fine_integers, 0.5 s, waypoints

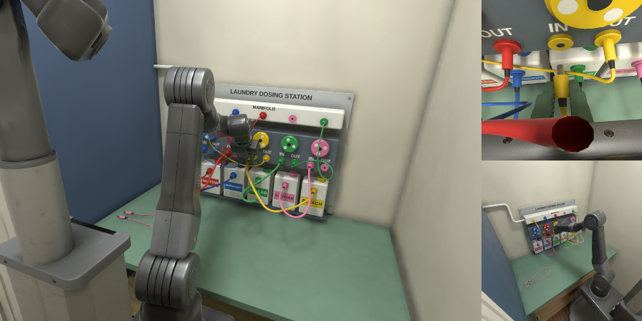R 697 24 267, 62 -1 -79, -1 -100 1, 16. Base. Camera -345 -300 663, 89 31 -35, 34 -94 4
69720,2441,26709,29632,-88,10200,1633,0,0,0

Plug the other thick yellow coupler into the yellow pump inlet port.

71998,2174,26834,29711,-135,10233,0,-19,2,0
